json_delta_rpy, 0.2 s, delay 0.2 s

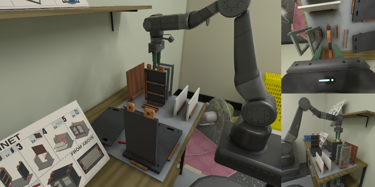R 588 -105 304, 0 -6 -100, 1 100 -6, 36. Base. Camera 179 752 614, 46 -75 -48, -86 -51 -2

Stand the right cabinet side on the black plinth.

{"arm": {"position": {"x": 0.3, "y": -0.1, "z": -28.3}}}
